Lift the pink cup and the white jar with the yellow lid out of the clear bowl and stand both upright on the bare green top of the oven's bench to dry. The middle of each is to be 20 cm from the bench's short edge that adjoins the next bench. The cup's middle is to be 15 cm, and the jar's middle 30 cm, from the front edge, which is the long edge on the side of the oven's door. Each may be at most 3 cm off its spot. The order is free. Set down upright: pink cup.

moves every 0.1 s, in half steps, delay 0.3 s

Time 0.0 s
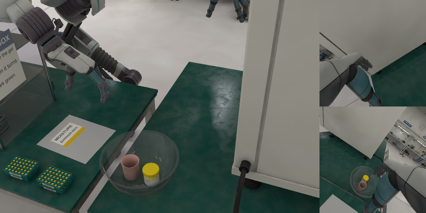C538 R430663488500600500592500460119t521486652i530630654m506630655e328572570 L559662610500600501408500540119t522514652i530370654m506370654e558635730

hold
R508506493501506497500t500503501i500497501m500496500
R519516481502516495500t500507501i500493501m500493500
R532526470502526495500t500510501i500490501m500490500
R538530463504532494500t500511500i500490500m500489500
R542530462504534492500t500510500i500490500m500489500
R542530462503534490500t500510500i500490500m500489500e591458481
R540532463503534490500t500506500i500491500m500495500e604456483
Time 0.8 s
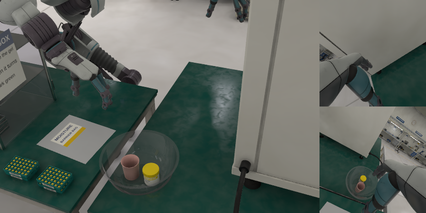C538 R436668483504600502583498445102t522497653i530619655m506620654e338567566 L559662610500600501408500540119t522514652i530370654m506370654e558635730

R542532462501534491500t500506500i500497500m500495500e608462481
R542536462501534491500t500501500i500501500m500499500e607472479
R541538465503534490500t500508500i500497500m500497500e603482479
R537540468504534492500t500501500i500499500
R536542470502534493500t500503500
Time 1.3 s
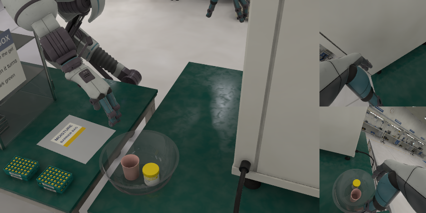C538 R448677472513599504561495421081t522507653i530609655m506609654e365557560 L559662610500600501408500540119t522514652i530370654m506370654e558635730

R538544476501536491500t500499500i500500499m500499500
R537548479503536490500t500499500i500499500e581514476
R535552484503534490500e569520474
R531556487502534493500e560526473
R529558492502534493500e547530471
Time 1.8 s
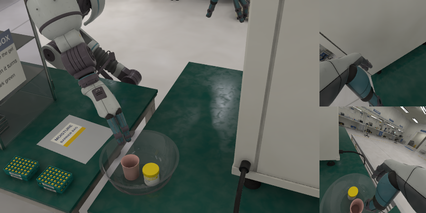C538 R459689465522597502532495405077t522510653i530607654m506607655e390558553 L559662610500600501408500540119t522514652i530370654m506370654e558635730

R525560500504534492500e533536467
R523560505503534490500e513540464
R519562510503534490500e491550456
R514558514504530492500e474554456
R509548514502526495500e466552459
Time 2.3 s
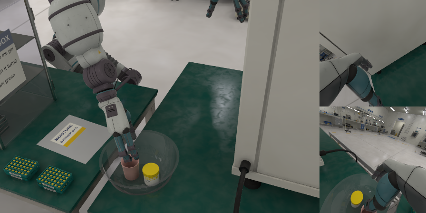C538 R467705463530595497500497400077t522509653i530606655m506607655e402567545 L559662610500600501408500540119t522514652i530370654m506370654e558635730

R506532511501518497500e473538471
Re487518488
hold
hold
R502502499
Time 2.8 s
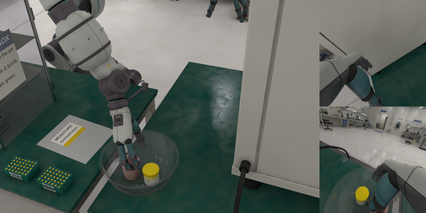C538 R469716466533594493480500402077t522509653i530606655m506607655e396578536 L559662610500600501408500540119t522514652i530370654m506370654e558636730

R508516499501500497500e484524484
R515534501e467552467
R523556498e458586451
R529570498t500502500i500499500m500498500e470594451
R527568497t500505500i500496500m500495500e493578462
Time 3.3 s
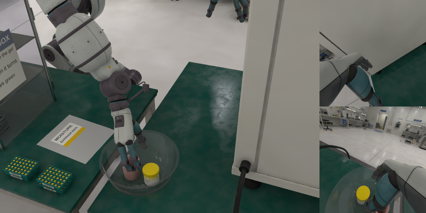C538 R471719466534594493480500402077t522509653i530606655m506607655e393583533 L559662610500600500408500540119t522514652i530370654m506370654e558635730

R522556497m500495500e505560473
R516540498t500505500i500496500m500495500e509542482
R508530499t500504500i500496500m500495500e507528489
R504516499t500504500i500496500m500495500e502518493
Rt500504500i500495500m500495500e497506497
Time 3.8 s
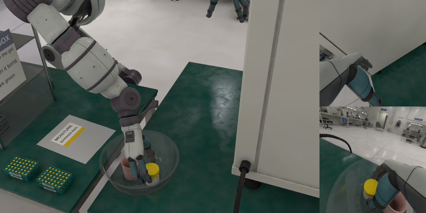C538 R478735465533594494480501402068t522514653i530603655m506602655e391601524 L559662610500600501408500540119t522514652i530370654m506370654e558636730

Rt500504500i500495500m500495500
Rt500504500i500495500m500495500
Rt500504500i500494500m500495500
Rt500504500i500494500m500495500
Rt500504500i500494500m500495500
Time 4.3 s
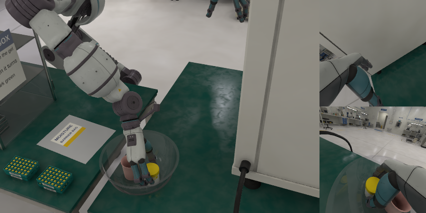C538 R478737465534594493480500402054t522520653i530595655m506594655e392603523 L559662610500600500408500540119t522514652i530370654m506370654e558635730

Rt499500500i500498500m500499500
Rt500507499i500495499m500498499
Rt501514498i500491498m500497499
Rt501519496i500489497m500495498
R500500500t501518497
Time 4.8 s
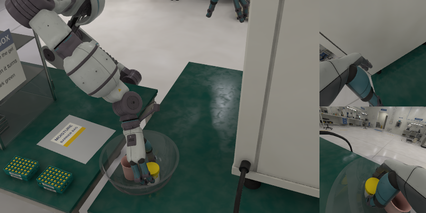C538 R478737465534594494480500402047t522523653i530590655m506590654e392603523 L559662610500600501408500540119t522514652i530370654m506370654e558635730

R500496500t501518497i500487498m500493499
R500482500m500493499
R500462500e500468513
R501438502t502518497e502448523
R501420502e502434531
R504412505e502424537
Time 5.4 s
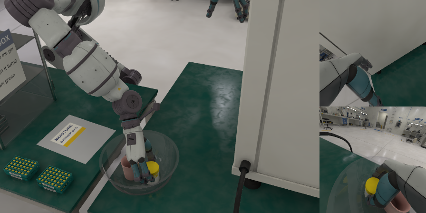C538 R478733465534594494480500402046t521524653i530590655m506590655e391600524 L559662610500600501408500540119t522514652i530370654m506370654e558635730

R508410510e506424540
R512416521e508428542
R515428531
R517446530e490468520
R515466524e476496504
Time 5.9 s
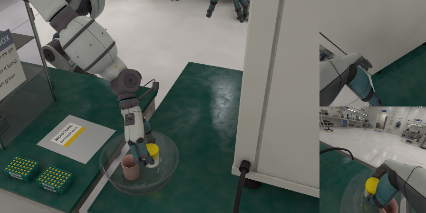C538 R480711467534594493480500402046t522524653i530590655m506590655e391582534 L559662610500600501408500540119t522514652i530370654m506370654e558636730

R508486512e482506498
hold
R500500500
hold
R501498504500498500500
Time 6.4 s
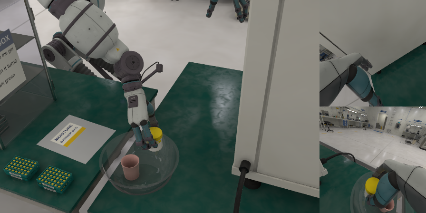C538 R482702472534594493480500402046t522524653i530590655m506590655e388578536 L559662610500600501408500540119t522514652i530370654m506370654e558635730

R511498519500494500500
R523498541500488500500
R536498566500482500500e504494505
R546498583500476500500e510492505
R551498592500474500500e511494502
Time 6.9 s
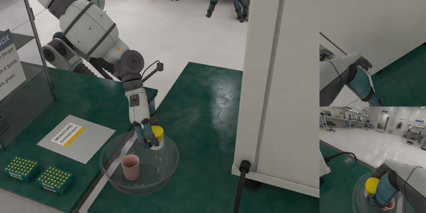C538 R485702477534594495485500401046t522524653i530590655m506590655e388578536 L559662610500600501408500540119t522514652i530370654m506370654e558635730

R552498594500472500500e513496502
R552498594500472500500e515498501
R552498594501472497500e520498502
R552498594501472497500e524496502
R553498596502472499500e530498500
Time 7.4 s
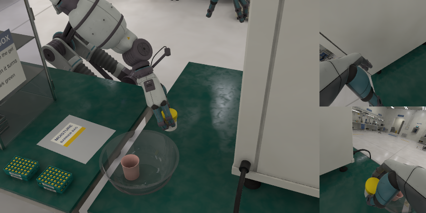C538 R499702502534594502509499400046t522524653i530590655m506590655e392577537 L559662610500600501408500540119t522514652i530370654m506370654e558636730

R553498596502472499500
R552500594502472499500e517526483
R552502594502472499500e522528484
R553504592502472499500e540514494
R554512593502472499500e555508500
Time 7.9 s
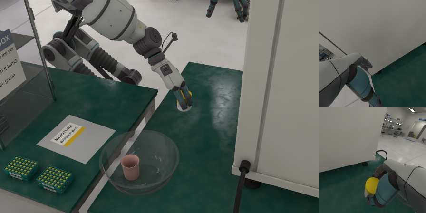C538 R513702529532594511535499406046t522524653i530590655m506590655e399578536 L559662610500600501408500540119t522514652i530370654m506370654e558635730

R554520593502472499500e553530488
R551532590501472497500e548552475
R548542583501472497500
R547552579501472497500
R544560578502474499500e567562485
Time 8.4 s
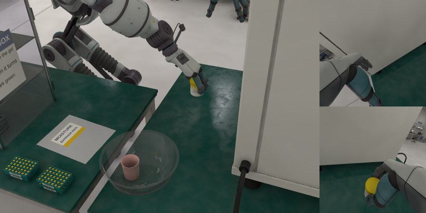C538 R528707555527594519558500418045t522524653i530590655m506590655e414584533 L559662610500600501408500540119t522514652i530370654m506370654e558635730

R536570566502478499500e555582476
R528578550501484497500e555582481
R519578529501490497500e545574484
R510574516e533568486
R502558506e522554490
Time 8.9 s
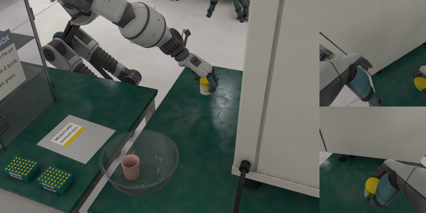C538 R538724574523594524574500433045t522524653i530590655m506590655e432600530 L559662610500600501408500540119t522514652i530370654m506370654e558636730

R500540500t502515497i499489497m501494498
R500520500t501506499i499495499m500498499
R497510499t500499500i500501500m500501500
R499502498
Rm500501500
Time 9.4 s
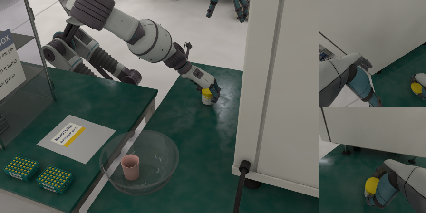C538 R540738577522594525575500434046t522523653i530590655m506589655e438612528 L559662610500600501408500540119t522514652i530370654m506370654e558635730

Rt499500500i500501500m500501500
Rt500498500i500503500m500503500
Rt499495500i500508500m500507500
Rt499490500i500510500m500510500
Rt500490500i500510500m500511500
Rt500490500i500510500m500511500
Rt500491500i500509500m500510500
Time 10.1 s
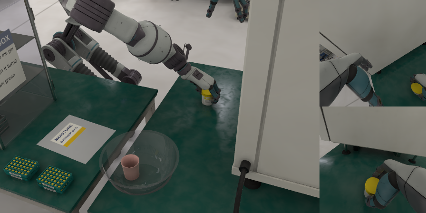C538 R540738576523594525575499434057t522518653i530597655m506596655e438613527 L559662610500600501408500540119t522514652i530370654m506370654e558635730

Rt500495500
hold
R500498500
R500482500t500501500
R500460500
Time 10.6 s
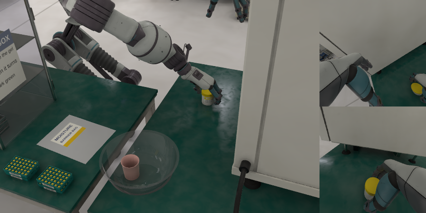C538 R540738576523594525575499434085t521505653i530610655m506610655e438613527 L559662610500600501408500540119t522514652i530370654m506370654e558635730

R500432500500498500500
R497412499500494500500e465424516
R486410479498484501500m500499500e441418514
R469424454496472501500e417424510
R452450430496466501500e409440506
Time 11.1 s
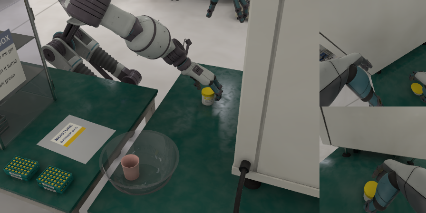C538 R540727576523594526576499435084t521506653i530610655m506611655e432602529 L559662610500600501408500540119t522514652i530370654m506370654e558635730

R441476417498464501500e418452508 L499500498
R437488412498464501500e435454514
R439492409496464501500e454452520
R439492411494464502500
R437492412496466501500
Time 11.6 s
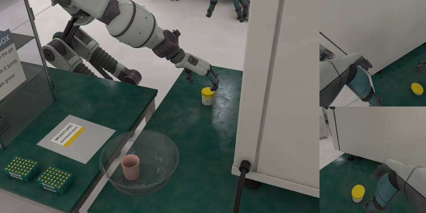C538 R528713560516595528591497459084t521506653i530610655m506610655e410587531 L559662610500600500408500540119t522514652i530370654m506370654e558636730

R437492410496466501500e482474515
R437492410496464501500
R437494410494464502500
R439494411494464502500
R437494412497464503500
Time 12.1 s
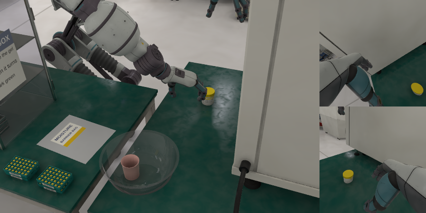C538 R511710536507596527599495491084t521506653i530610655m506610655e402580535 L559662610500600500408500540119t522514652i530370654m506370654e558636730

R437496410497464503500
R437498410495464504500
R437500412495464504500
R437500412497466503500
R435502411496466501500
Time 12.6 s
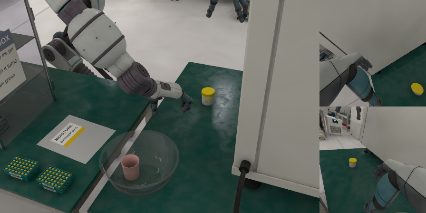C538 R493708512499597524597495525084t521506653i530610655m506610655e399583532 L559662610500600500408500540119t522514652i530370654m506370654e558636730

R435502411494464502500
R435504412495464504500
R441508415495464504500
R442516419495466504500
R451520432496472501500
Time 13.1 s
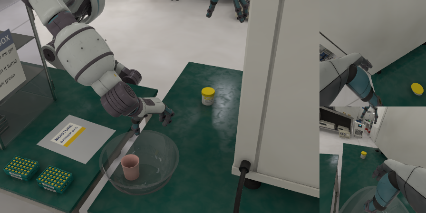C538 R476707488492598518583497555084t521506653i530610655m506610655e398594526 L559662610500600500408500540119t522514652i530370654m506370654e558635730

R464522451497480503500
R480514473497490503500
hold
hold
hold
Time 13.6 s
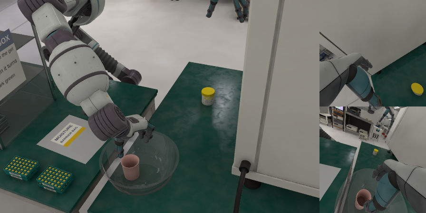C538 R463711471487598512567499574084t521506653i530610655m506610655e402606522 L559662610500600501408500540119t522514652i530370654m506370654e558635730

hold
hold
R497518499
R495540498
R491562499
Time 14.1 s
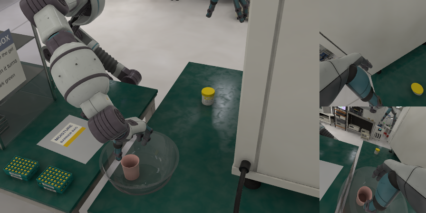C538 R462711470487598511566500575084t521506653i530610655m506610655e403606522 L559662610500600501408500540119t522514652i530370654m506370654e558636730

R490576501t500502500m500498500
R491572503t500505500i500497500m500495500
R493558505t500505500
R493544505t500505500m500495500
R495532504t500504500i500497500m500495500
